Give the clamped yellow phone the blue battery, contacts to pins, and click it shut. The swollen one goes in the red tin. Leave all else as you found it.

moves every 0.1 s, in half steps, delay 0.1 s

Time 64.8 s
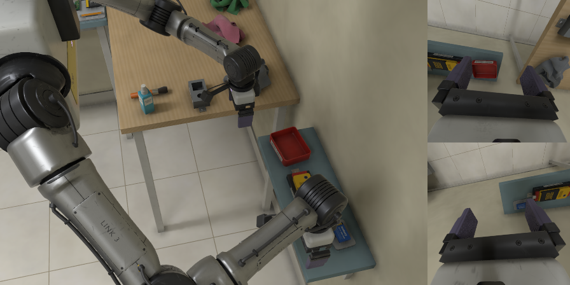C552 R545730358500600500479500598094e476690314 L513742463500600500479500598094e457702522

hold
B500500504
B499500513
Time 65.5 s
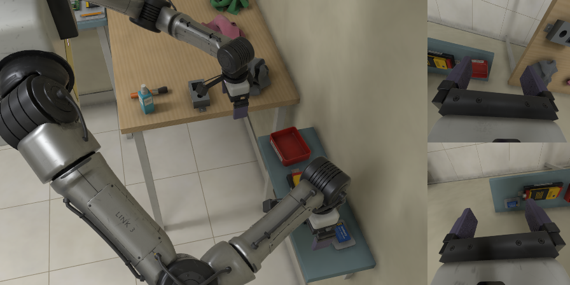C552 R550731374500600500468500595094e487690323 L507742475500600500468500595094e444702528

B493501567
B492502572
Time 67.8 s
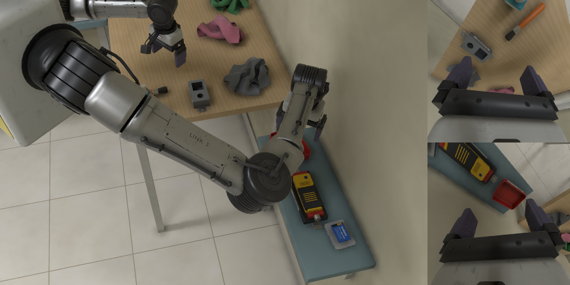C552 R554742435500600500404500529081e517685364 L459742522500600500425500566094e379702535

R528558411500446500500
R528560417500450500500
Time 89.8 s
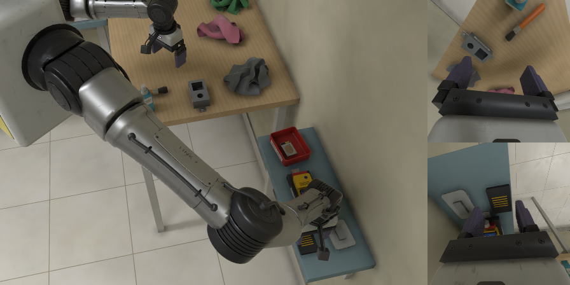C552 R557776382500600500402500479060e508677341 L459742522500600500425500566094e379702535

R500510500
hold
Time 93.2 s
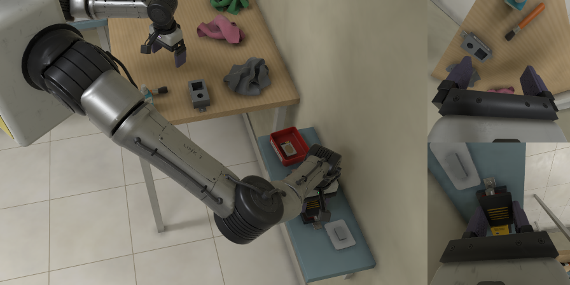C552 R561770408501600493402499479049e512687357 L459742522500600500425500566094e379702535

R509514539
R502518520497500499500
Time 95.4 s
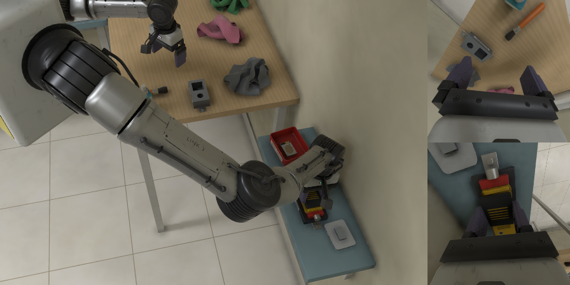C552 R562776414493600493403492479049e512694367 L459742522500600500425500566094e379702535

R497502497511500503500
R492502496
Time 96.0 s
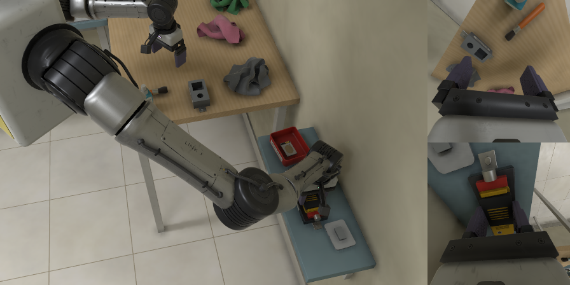C552 R562777414498600499402498479049e511693363 L459742522500600500425500566094e379702535

R500502500501500496500
hold
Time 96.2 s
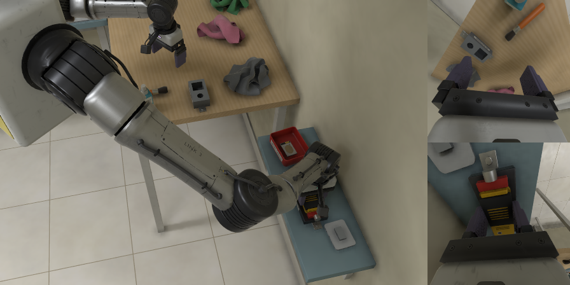C552 R562778414500600500402500479049e511693363 L459742522500600500425500566094e379702535

hold
R500506500
R500512500
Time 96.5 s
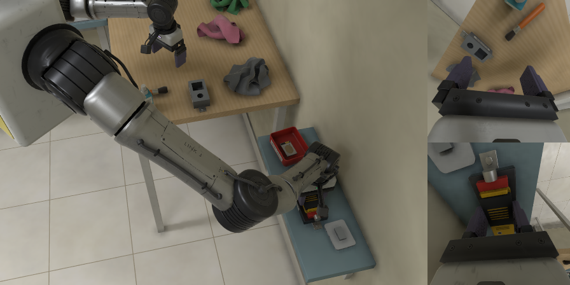C552 R562778414500600500402500479049e511693363 L459742522500600500425500566094e379702535

R500516500
R499518498
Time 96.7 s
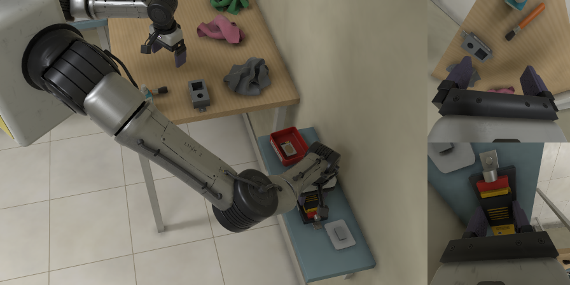C552 R562778414500600500402500479049e511694363 L459742522500600500425500566094e379702535

R499518498
R499516498
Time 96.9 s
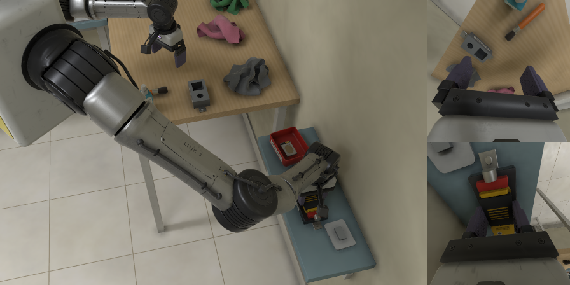C552 R562778414500600500402500479049e511694363 L459742522500600500425500566094e379702535

R499510498
R499504498
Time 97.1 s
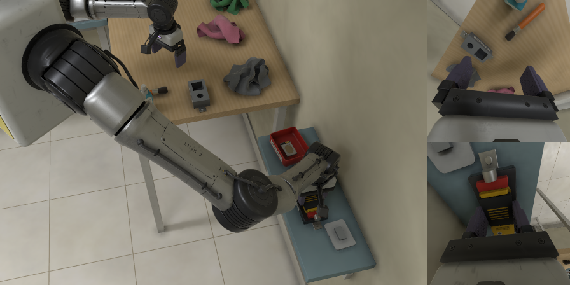C552 R562778414500600500402500479049e511694363 L459742522500600500425500566094e379702535

R500502500
hold
hold
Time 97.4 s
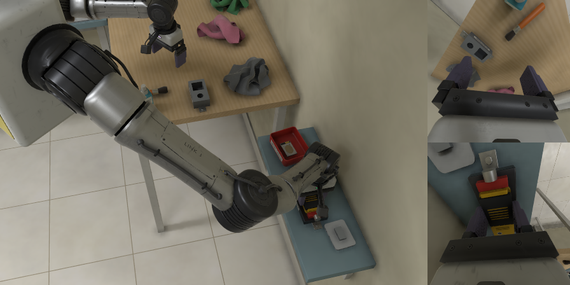C552 R562778414500600500402500479049e511694363 L459742522500600500425500566094e379702535

R500502500500500500515
hold
hold
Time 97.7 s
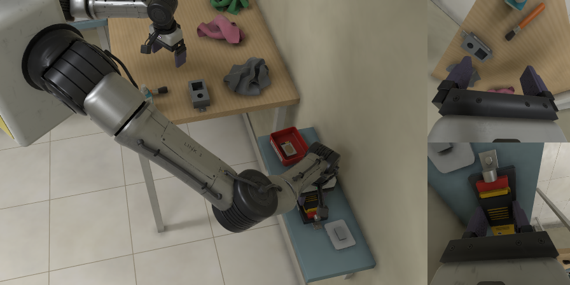C552 R562778414500600500402500479050e511694363 L459742522500600500425500566094e379702535

hold
hold
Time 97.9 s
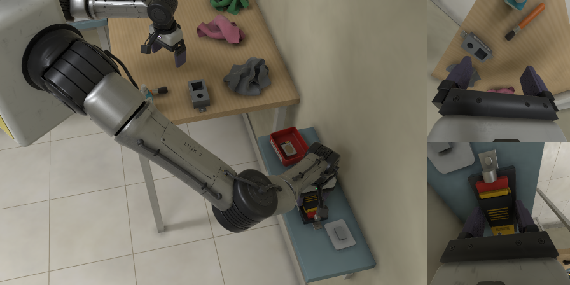C552 R562778414500600500402500479064e511694363 L459742522500600500425500566094e379702535

hold
R500492500
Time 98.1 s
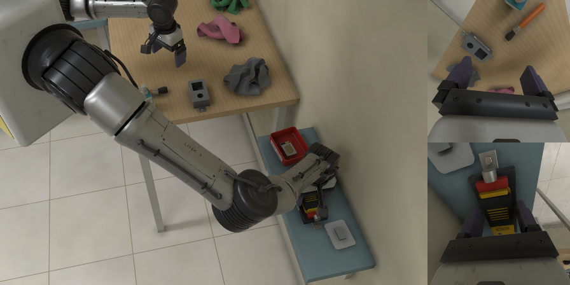C552 R562778414500600500402500479064e511694363 L459742522500600500425500566094e379702535

R500476500
R501456496
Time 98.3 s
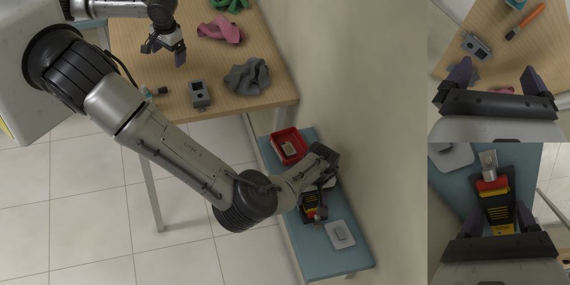C552 R562775414500600500402500479064e511692362 L459742522500600500425500566094e379702535

R498436492
R492426488
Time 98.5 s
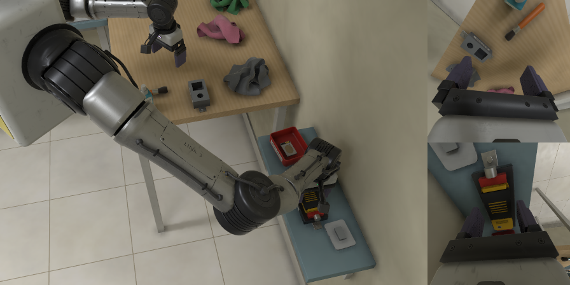C552 R561769413500600500402500479064e512689358 L459742522500600500425500566094e379702535

R488424481
R487432479e511440456
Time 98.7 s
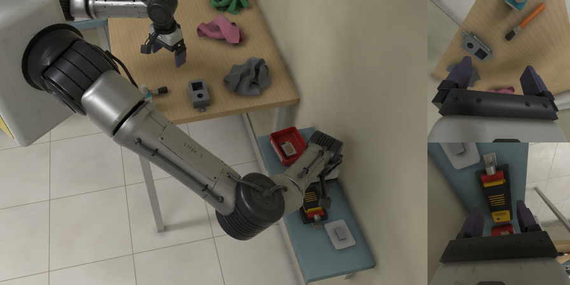C552 R560761411500600500402500479064e513683353 L459742522500600500425500566094e379702535

R488442481
R491458486
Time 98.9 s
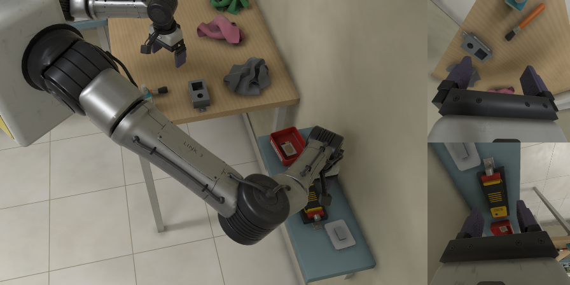C552 R559754409500600500402500479064e514677349 L459742522500600500425500566094e379702535

R493474492
R497486497
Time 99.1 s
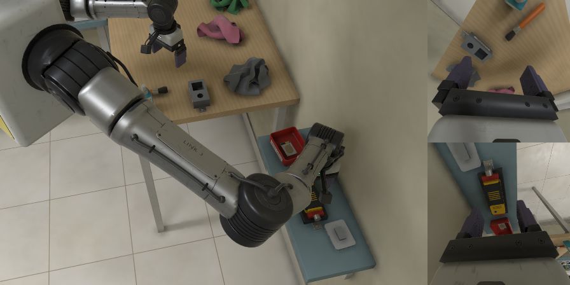C552 R558751408500600500402500479064e514674347 L459742522500600500425500566094e379702536

hold
hold
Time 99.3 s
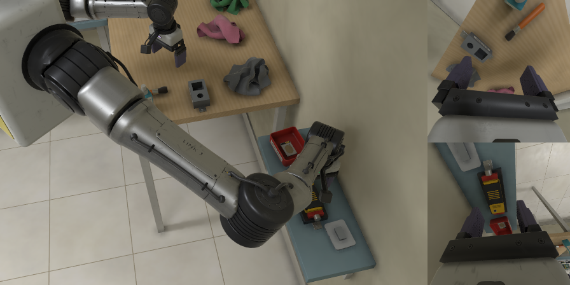C552 R558751408500600500402500479064e514673346 L459742522500600500425500566094e379702536

hold
hold
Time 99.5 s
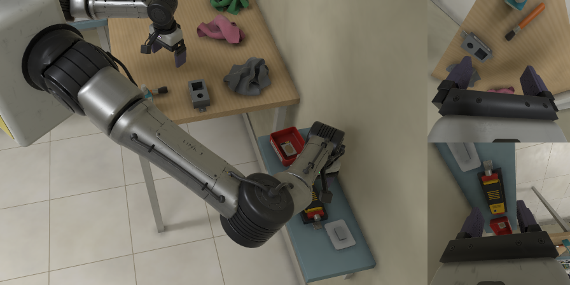C552 R558751408500600500402500479064e514673346 L459742522500600500425500566094e379702536

hold
hold
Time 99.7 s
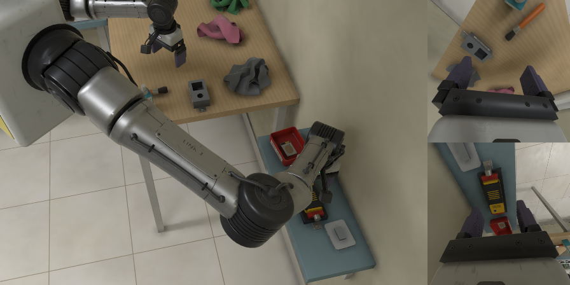C552 R558751408500600500402500479064e514673346 L459742522500600500425500566094e379702536

hold
hold
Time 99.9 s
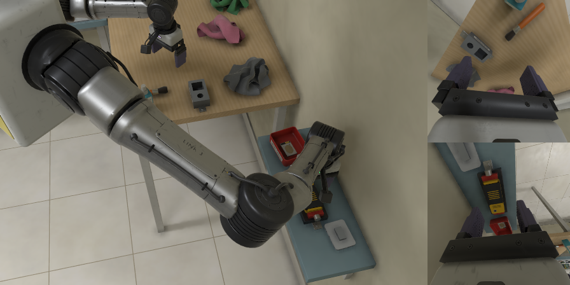C552 R558751408500600500402500479064e514673346 L459742522500600500425500566094e379702536

hold
hold
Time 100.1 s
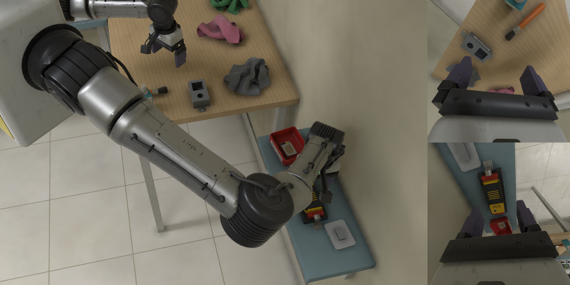C552 R558751408500600500402500479064e514673346 L459742522500600500425500566094e379702536

done
